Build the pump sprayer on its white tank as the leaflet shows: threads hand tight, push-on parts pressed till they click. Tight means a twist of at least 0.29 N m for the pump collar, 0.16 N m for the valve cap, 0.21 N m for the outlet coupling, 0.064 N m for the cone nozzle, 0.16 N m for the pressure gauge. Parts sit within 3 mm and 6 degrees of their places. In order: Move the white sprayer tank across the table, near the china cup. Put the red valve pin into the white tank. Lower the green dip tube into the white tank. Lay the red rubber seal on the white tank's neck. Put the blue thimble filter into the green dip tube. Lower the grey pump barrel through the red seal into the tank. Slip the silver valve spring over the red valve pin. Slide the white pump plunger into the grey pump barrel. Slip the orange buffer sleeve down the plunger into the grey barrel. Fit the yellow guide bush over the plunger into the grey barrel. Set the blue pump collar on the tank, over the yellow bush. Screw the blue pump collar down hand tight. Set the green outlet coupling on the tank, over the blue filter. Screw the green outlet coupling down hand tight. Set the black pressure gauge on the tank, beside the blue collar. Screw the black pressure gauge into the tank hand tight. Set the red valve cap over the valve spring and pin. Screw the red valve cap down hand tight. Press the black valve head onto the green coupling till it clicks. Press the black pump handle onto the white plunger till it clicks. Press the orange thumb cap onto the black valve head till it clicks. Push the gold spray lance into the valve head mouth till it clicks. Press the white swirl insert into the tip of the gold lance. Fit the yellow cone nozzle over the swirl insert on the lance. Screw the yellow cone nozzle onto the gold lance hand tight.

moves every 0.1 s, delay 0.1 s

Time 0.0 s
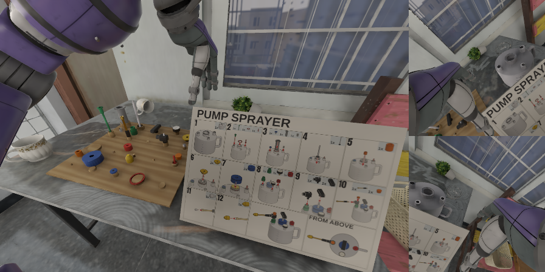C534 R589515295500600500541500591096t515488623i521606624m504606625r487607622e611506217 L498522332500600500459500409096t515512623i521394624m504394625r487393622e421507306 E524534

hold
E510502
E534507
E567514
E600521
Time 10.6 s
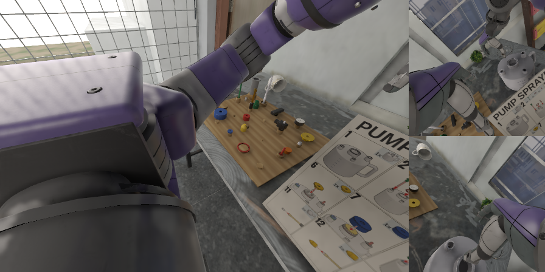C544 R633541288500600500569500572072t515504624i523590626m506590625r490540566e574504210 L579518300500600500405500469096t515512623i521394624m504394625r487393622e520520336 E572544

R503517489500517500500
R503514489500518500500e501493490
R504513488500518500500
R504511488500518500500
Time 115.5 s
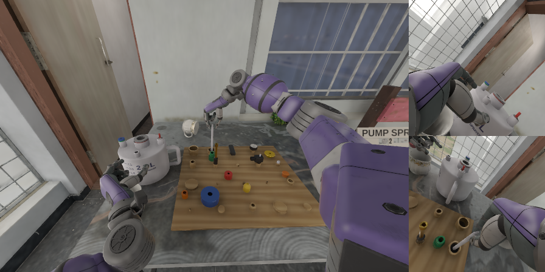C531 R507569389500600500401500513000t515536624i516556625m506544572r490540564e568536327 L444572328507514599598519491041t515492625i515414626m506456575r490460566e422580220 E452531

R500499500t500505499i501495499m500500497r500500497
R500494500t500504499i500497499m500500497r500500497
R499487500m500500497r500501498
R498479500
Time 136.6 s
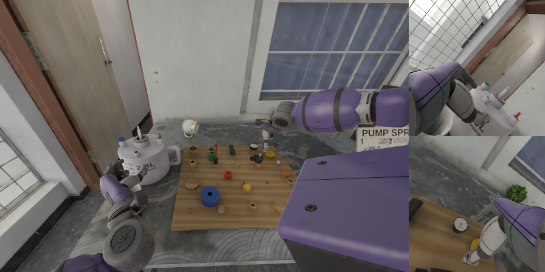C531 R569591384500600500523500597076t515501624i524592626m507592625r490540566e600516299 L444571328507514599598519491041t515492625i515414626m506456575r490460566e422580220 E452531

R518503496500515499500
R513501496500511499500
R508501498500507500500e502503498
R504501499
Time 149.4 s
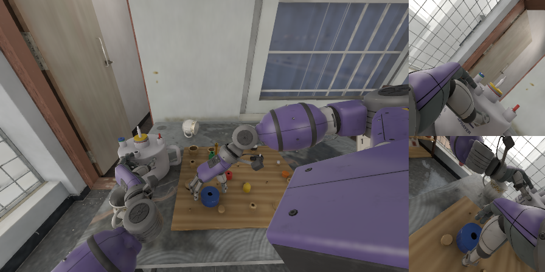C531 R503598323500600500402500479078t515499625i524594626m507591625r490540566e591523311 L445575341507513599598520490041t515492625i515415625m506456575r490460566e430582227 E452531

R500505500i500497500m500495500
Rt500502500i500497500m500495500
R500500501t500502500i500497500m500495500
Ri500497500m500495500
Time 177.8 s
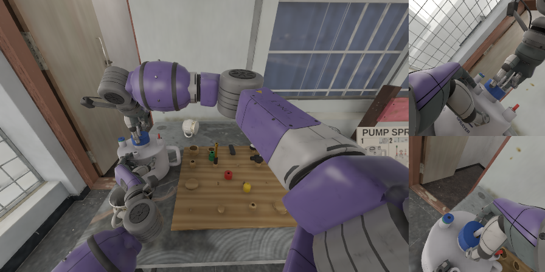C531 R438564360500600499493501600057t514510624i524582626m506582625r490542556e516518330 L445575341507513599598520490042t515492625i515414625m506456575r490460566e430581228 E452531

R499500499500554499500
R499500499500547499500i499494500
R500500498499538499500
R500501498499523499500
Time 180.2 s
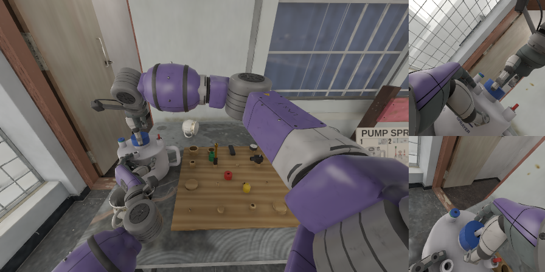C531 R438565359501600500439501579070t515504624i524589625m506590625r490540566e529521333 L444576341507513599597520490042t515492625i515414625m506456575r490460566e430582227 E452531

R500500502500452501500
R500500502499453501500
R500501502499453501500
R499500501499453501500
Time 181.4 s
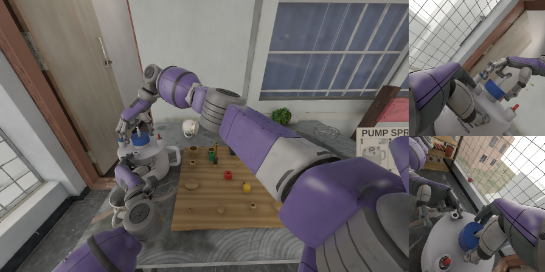C531 R438564360500600500417500444070t515504624i524589625m506590625r490540566e509528329 L444575341507513599598520490041t515492625i515415626m506456575r490460566e430582227 E452531

hold
Rt500505500i500495500m500495500
Li499502499
Rt500505500i500495500m500495500
R500500500500499500500t500504500i500496500m500495500
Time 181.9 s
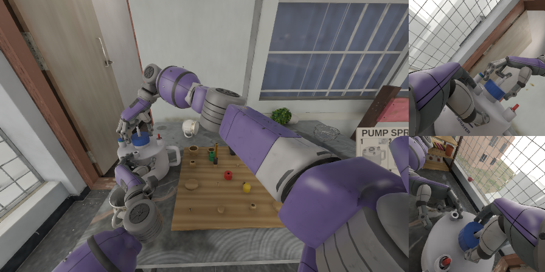C531 R438564360500600500417500444062t515508624i524584625m506585625r490540566e509528329 L444576341507513599598520490041t515492625i515415625m506456575r490460566e430582227 E452531

Rt500505500i500498500m500498500
R499500501500503500500t501512500i499495500m500495499r500501498
R500500501500516500500t501521498i499492499m500492498r500500497 Li498503500
R500500500500529500500t501523497i499491499m500491498r500500497
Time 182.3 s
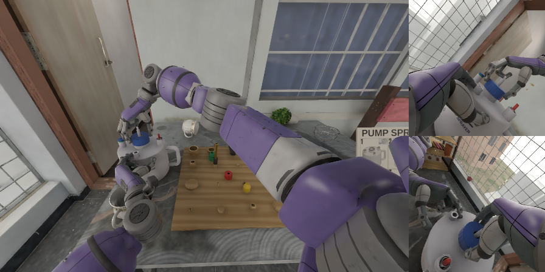C531 R438564360500600500412500452057t515510625i524581625m506582625r490540564e513529330 L444576341507513599598520490041t515492625i515414625m506456575r490460566e430582227 E452531

R500500500500539500500t501524496i499488499m500489498r500500497
R500500500500546500500t502521497i499489499r500500497 Li498503500
R500500500500549501500t502518498i499490499m500490499r500500497e533492504
R500500500500548501500t502515498i499492499m500492499r500501497
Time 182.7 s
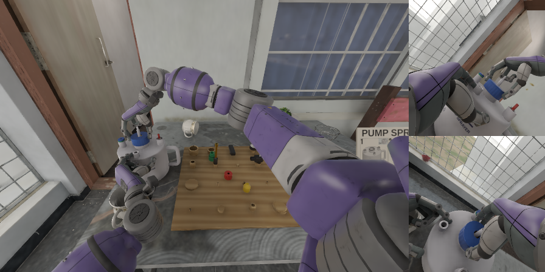C531 R438564360501600500400501507056t515511624i524581625m506582625r490540561e527529333 L444575341507513599598520490042t515492625i515414625m506456575r490460566e430582227 E452531

R500500500499547500500t502511499i499494499m500494499r500501497
R500500500499549500500t502510499m500495499e494486498
R499500499500551500500t502509500i499495500r500501498
R499500499500554500500
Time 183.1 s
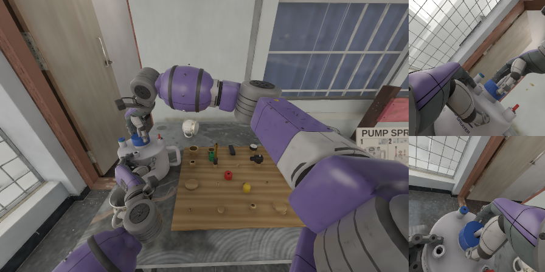C531 R438565360500600500438500578057t514510624i524582625m506583625r490541557e528523333 L444576341507513599598520490041t515492625i515415625m506456575r490460566e430582227 E452531

R499500500500555500500r500501499e459491492
R499500500500555499500t502512499i499493500m500493499r500501499
R499500499500555499500t503516499i499492500m500492499
R499500499500555499500t503517498i499492499e446499479
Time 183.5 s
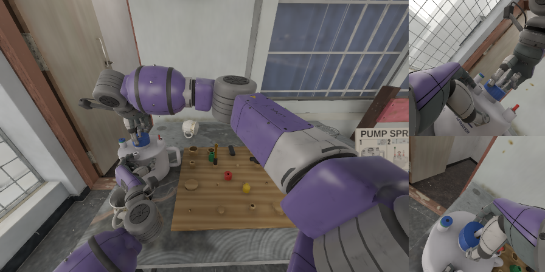C531 R438565360499600500505500600056t514510625i524581626m506582625r490543556e515521330 L444576341507513599598520490041t515492625i515415625m506456575r490460566e430582227 E452531

R499501498500552499500t503516499
R499500498499547498500t503515499
R499500498499537499500t503513499i499493500
R500501498499521499500t503512499m501493499
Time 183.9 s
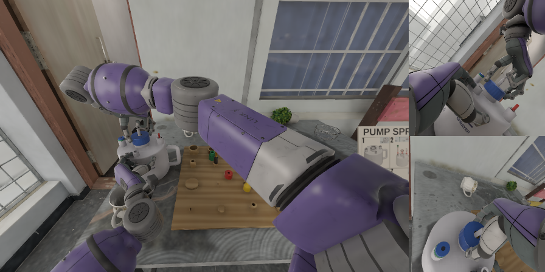C531 R438564360500600500570500571056t514511625i524581625m506582625r490543556e494521320 L445574341507513599598520490041t515492625i515415625m506456575r490460566e430581227 E452531

R500501498499507499500t503511499i499494499m501494499
Rt502511499
Rt501512499i499493499
R500500499500500500500t500509500i499495500m500495500
Rt500502500i500498500m500499500
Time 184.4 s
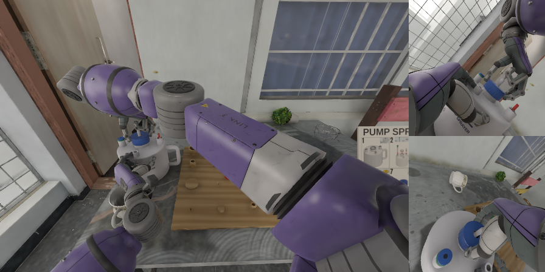C531 R438564360500600500578500562056t516511625i524582625m506583625r490543556e487522315 L445575341507513599598520490041t515492625i515414625m506456575r490460566e430581227 E452531

R500500499t500499500i500501500m500501500 Li499502500
Rt500498500i500501500m500501500
Rt500498500i499502500m500502500
Rt500497500i499502500m500502500
R500500500500496500500t500495500i499505500m500505500r500499502
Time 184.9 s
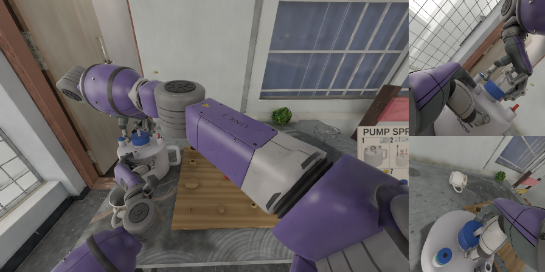C531 R438564360500600500578500562062t516508625i524585625m506586626r490543556e487522315 L445575341507513599598520490041t515492625i515414625m506456575r490460566e430581227 E452531

R499500501500482500500t499496500i500505500m500504500r500499505e520495515
R500500501500467500500i500503500r500499506
R501500501500455500500r500499505
R500500501499449500500i500499500r500499505e552495525
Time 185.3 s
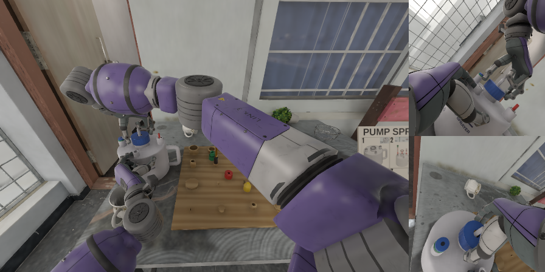C531 R438564360501600500543499590070t515504625i524590625m506589626r490541562e501520324 L445575341507513599598520490041t515492625i515414625m506456575r490460566e430581227 E452531

R499500500499446500500r500499504
R499500500499446501500
R500501501499447501500e546506513
R500500501499447501500
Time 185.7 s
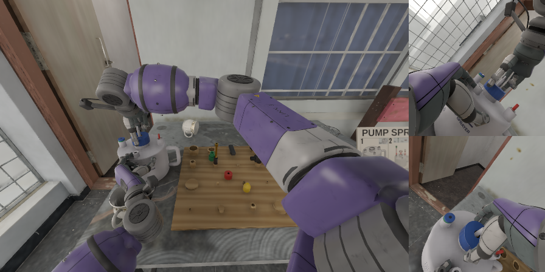C531 R438565360501600500472500596070t515504625i524589625m506589626r490540565e517521331 L445575341507513599598520490041t515492625i515414625m506456575r490460566e430582227 E452531

R500500500499448501500
R500501501499448500500e522508503
R500500502500451501500
R499499502499452501500
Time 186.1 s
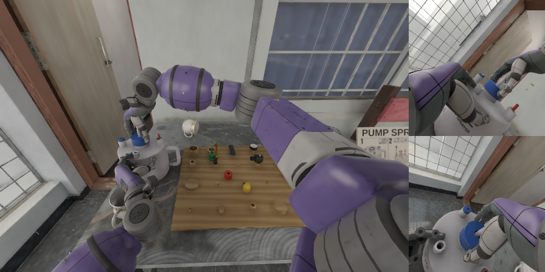C531 R438564359501600500408501540070t515504625i524589625m506589626r490540566e532525333 L444575341507513599598520490041t515492625i515414625m506456575r490460566e430582227 E452531

R500501501499453500500
R499501501499452501500 Li498503500
R500501501499454501500
R500501500500459500500
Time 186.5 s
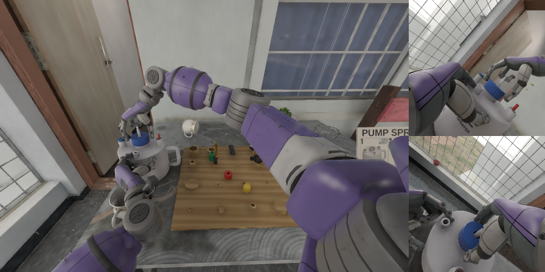C531 R438564360500600499405500470070t515504625i524589625m506589626r490540566e521529332 L444575341507513599598520490041t515492625i515415625m506456575r490460566e430582227 E452531

R499501500500469500500
R499500500500484500500
R500500500
hold
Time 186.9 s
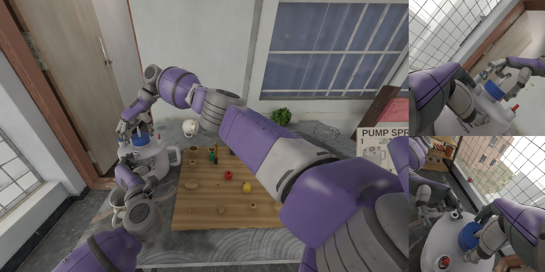C531 R438564360499600499417499444070t515504625i524589625m506589626r490540566e509528329 L445575341507513599598520490041t515492625i515415626m506456575r490460566e430582228 E452531

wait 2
Ri500498500m500498500
R500500501t500504500i500495500m500495500
Ri500495500
Ri500495500m500495500
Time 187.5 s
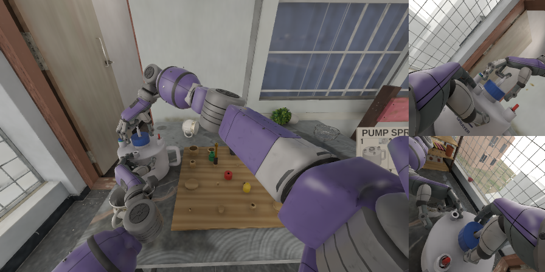C531 R438564360500600500417500444067t515505625i524587625m506587626r490540566e509528329 L444575341507513599598520490041t515492625i515415626m506456575r490460566e430582227 E452531

Rt500504500i500496500m500496500
R499500501500502500500
R499500501500515500500t499500500i500499500m500499500
R500501501500529500500t500509500i499496500m500496499r500500499e543503513
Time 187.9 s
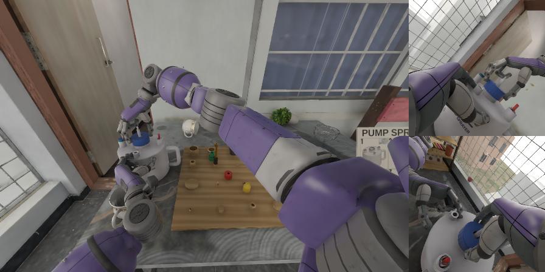C531 R438564360500600500417500445059t515508625i524582625m506582626r490540566e509528329 L444575341507513599598520490041t515492625i515415626m506456575r490460566e430582227 E452531

R501501500500539500500t501518498i499492499m500492498r500500497
R501501499500545500500t503524497i499488499m500489497
R500500499500547500500r500500497
R500500499500547501500i499487499m500488498r500500497e518487502
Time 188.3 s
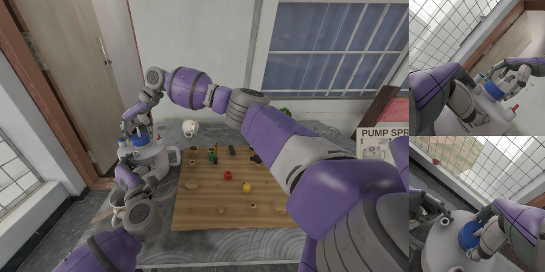C531 R438565360501600500400501496056t513510624i524581625m506581625r490541563e527528333 L444575341507513599598520490041t515492625i515415625m506456575r490460566e430582227 E452531

R499500499500547501500t504517498i499490499m500491498
R499500499500548500500t504515499i499492499m500492499r500500497
R499500499500550500500t504513499i499493499m500493499 Li499502499
R498500499501552500500t504512499r500501497e472488495
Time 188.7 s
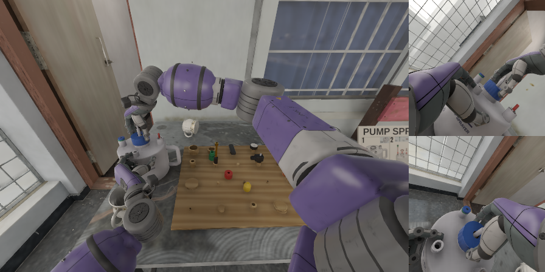C531 R438564360500600499429501570056t513509624i524581625m506581625r490541559e529522333 L445574341507513599598520490041t515492625i515415625m506456575r490460566e430581227 E452531

R498500500501552499500t504511500i499494500m499494499
R498500500500554499500r500501498e454492488 Li499502500
R499500500500554499500t504511500m500495499r500501499
R500500500501555499500t504512499r500501499e447499480
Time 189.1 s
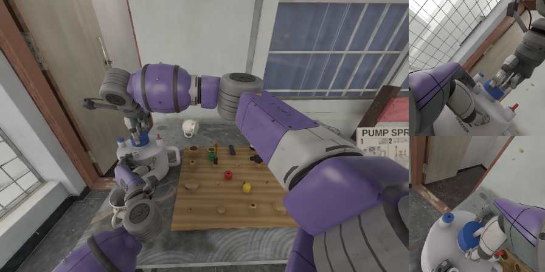C531 R438565360500600499490501599057t514508624i524581625m506580625r490542557e516519330 L444575341507513599598520490042t515492625i515414625m506456575r490460566e430582227 E452531

R499500500501554499500t503516499i500492499m500493499r500501499
R499500499501548499500t503518499i499491499m500492499
R500500499500539499500t503516499i499492499m500493499
R500500499500524499500t503514499i499493499 Li498504501
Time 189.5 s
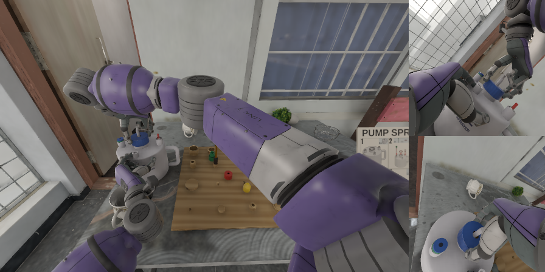C531 R438565360499600500564501577056t515509624i524580626m506580625r490543556e494521320 L444575341507513599598520490042t515492625i515414625m506456575r490460566e430582227 E452531

Rt503513499m500494499
Rt502512499i499493499m500495499
Rt501511500
R500500500500501500500t501509500i500495500m500496499
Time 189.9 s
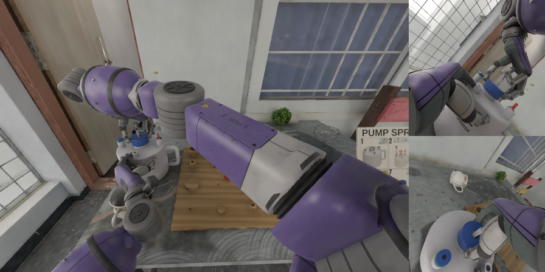C531 R438565360500600500578500562057t516509624i524581625m506580625r490543556e487522315 L444575341507513599598520490042t515492625i515414626m506456575r490460566e430582227 E452531

Rt500503500i500498500m500498500
Rt501500500i500501500m500501500
Rt500499500m500501500
Rt500498500i500502500m500502500
Rt500498500i500502500m500502500 Li499504499
R500501501500498500500t500495500i500506500m500506500r500500501
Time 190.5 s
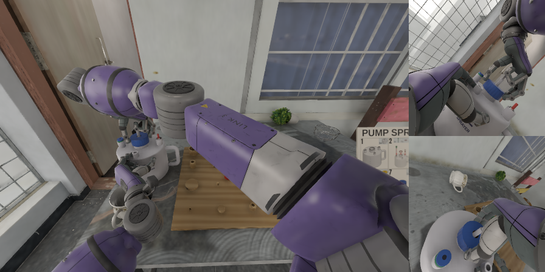C531 R438565360500600500579500562062t515506625i524584625m506583626r490543556e487522315 L444575341507513599598520490042t515492625i515414626m506456575r490460566e430582227 E452531

R500501501500485500500t500497500m500506500r500499505e518495514
R500500501500469500500t500499500 Le500500501
R501499501500457500500r500499505 Li498504500
R500499500500450500500r500499505
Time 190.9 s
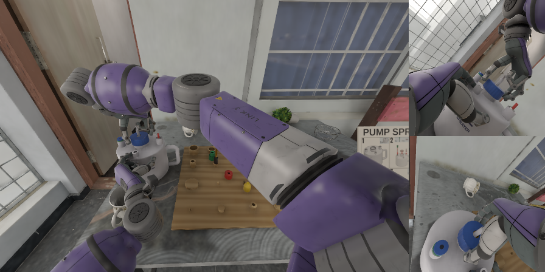C531 R438565360500600500547500588070t515504625i524589625m506589626r490542561e500519323 L444575341507513599598520490041t515492625i515415625m506456575r490460566e430581228 E452531

R500501500499447500500r500499505
R499500500499446501500e550502518
R500500500499445501500
R500500500499445500500e543507510
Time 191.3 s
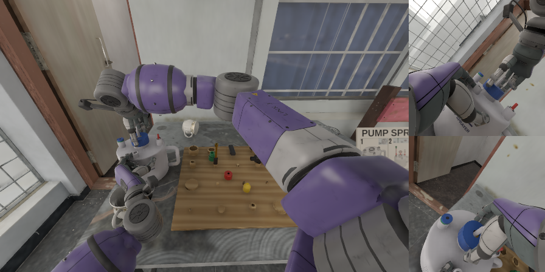C531 R437565360501600500477500597070t515504625i524589625m506589626r490541565e516520330 L444576341507513599598520490041t515492625i515415625m506456575r490460566e430582228 E452531

R500501501499448500500
R499500502499449501500
R500500502499452501500
R500499502499452501500
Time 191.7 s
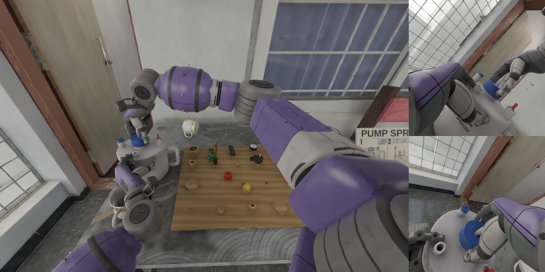C531 R438566360501600500415501553070t515504625i524589625m506589626r490541566e530524333 L444576341507513599597520490041t515492625i515415625m506456575r490460566e430582227 E452531

R500500501499453501500e490509500
R499501501499453501500
R499500501500454501500
R500501501500458501500
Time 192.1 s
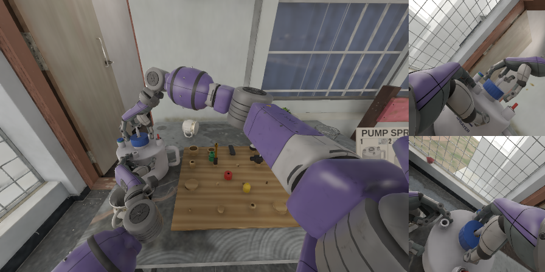C531 R437565360500600500403500476070t515504625i524589625m506589626r490541566e522529332 L444576341507513599598520490041t515492625i515415625m506456575r490460566e430581227 E452531

R500501501500464500500
R500501500500477499500
R500500499
hold
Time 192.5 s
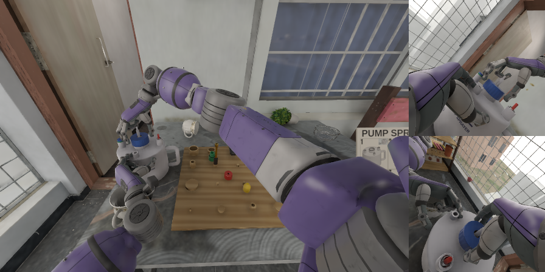C531 R438565360500600499417500444070t515504625i524589625m506589626r490541566e509528329 L444576341507513599598520490041t515492625i515415625m506456575r490460566e430581228 E452531

R500500501
R499501501500500500500 Li499503500
hold
hold
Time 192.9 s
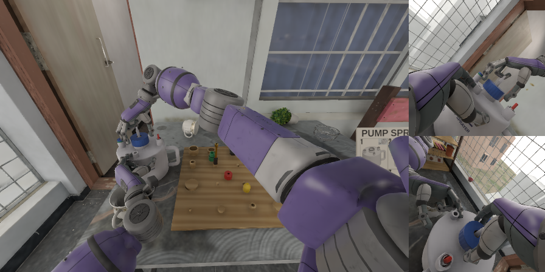C531 R437565360500600499417500444070t515504625i524589625m506589626r490541566e508528328 L444576341507513599598520490041t515492625i515415625m506456575r490460566e430581228 E452531

R499500500t500502500i500498500m500498500 Li498503500
R497500500t500507500i500492500m500492500
Rt500511500i500488500m500488500
R499500500t500511500i500495500m500494500
Rt499500500m500500499
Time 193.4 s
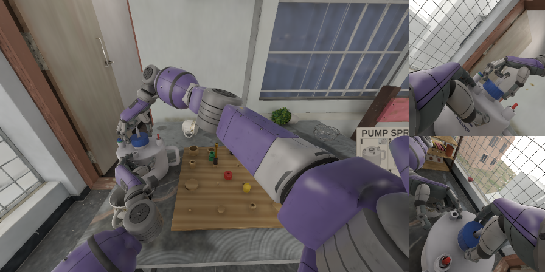C531 R437565360500600500417500444058t515509625i524581625m506581626r490541566e507528328 L444576341507513599598520490041t515492625i515415625m506456575r490460566e430581228 E452531

Rt500515499i499494499m500493498r500500499
Rt502530495i498485498m500485496r500500497
R500500500500502500500t503541490i498480497m500480495
R500500500500514500500r500500497
R500500500500527500500t503542489i498479496m499479494r500500497e541502514
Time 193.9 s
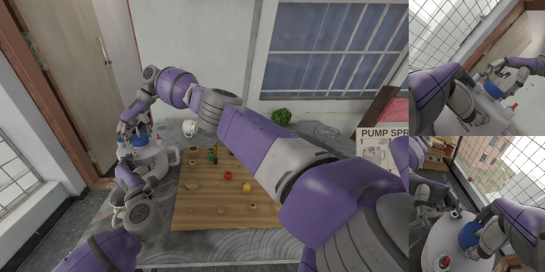C531 R437565360501600500415500447055t515510625i524580625m506580625r490541563e512529330 L444576341507513599598520490041t515492625i515415625m506456575r490460566e430581228 E452531

R500500500500537500500
R500500500500544500500t503540489r500500497
R500500501500547501500t503538491i498481497m500481495
R500500500500547501500t503535492i499482497m500482496r500501497e520486502
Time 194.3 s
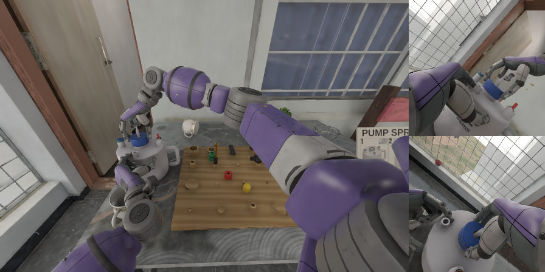C531 R437565360501600500400501502055t515511625i524580625m505580625r490541559e529527333 L444575341507513599598520490041t515492625i515414625m506456575r490460566e430581228 E452531

R500500500500548500500t503533493i499483497m500484496
R500500500500548500500t503531494i499485498r500501498
R499500499500548500500t503528495i498486498m500485497r500501499
R499500499500545500500m500486497e476490496
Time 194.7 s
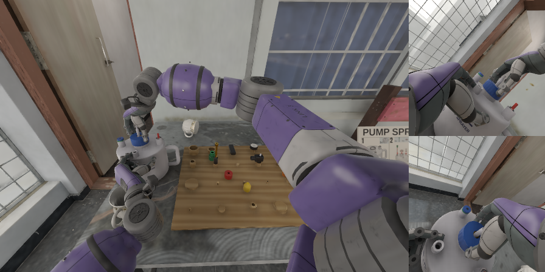C531 R437564360500600500421500561055t515511625i524580625m506581625r490542557e531521333 L445575341507513599598520490041t515492625i515415625m506456575r490460566e430581228 E452531

R499500499500540500500t503527495
R499500500500525500500t503529495m500485497r500501499
R499500500500509499500t503531494i499484498m500484496
Rt504534492i498482497m500482495
